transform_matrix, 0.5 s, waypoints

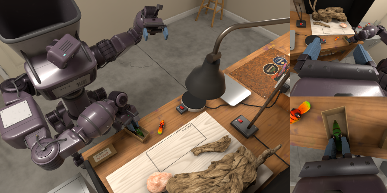R 570 152 44, 43 12 -90, 29 -96 1, 19. L 341 460 312, 89 -40 -21, -39 -92 11, 94. Camera 1031 -67 882, -54 34 -77, 57 82 -3
right matrix: 0.856 0.288 0.430 0.570 0.263 -0.958 0.117 0.152 0.445 0.013 -0.895 0.044; gripper: 0.019
left matrix: 0.237 -0.386 0.892 0.341 0.020 -0.916 -0.401 0.460 0.971 0.113 -0.209 0.312; gripper: 0.094

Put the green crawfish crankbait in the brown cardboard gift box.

right matrix: 0.856 0.288 0.429 0.570 0.263 -0.957 0.118 0.152 0.445 0.012 -0.895 0.040; gripper: 0.034
